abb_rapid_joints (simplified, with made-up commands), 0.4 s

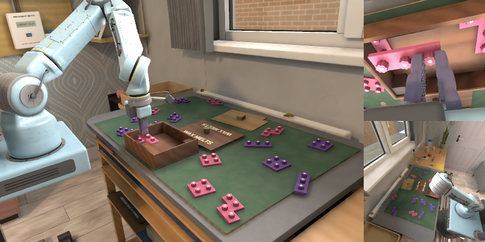R joints -23 54 -73 139 59 63 55, 347 -169 90, 1 0 -100, -1 100 0, 12. Torso joints 509. Base. Camera 17 -918 431, 49 79 -37, 83 -55 -8
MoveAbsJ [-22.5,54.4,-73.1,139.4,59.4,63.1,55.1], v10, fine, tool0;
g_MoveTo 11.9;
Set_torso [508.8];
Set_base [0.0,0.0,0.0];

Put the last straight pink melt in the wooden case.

MoveAbsJ [-22.7,54.8,-72.3,140.2,61.0,62.7,54.4], v30, fine, tool0;
g_MoveTo 9.3;
Set_base [0.0,-0.2,0.0];
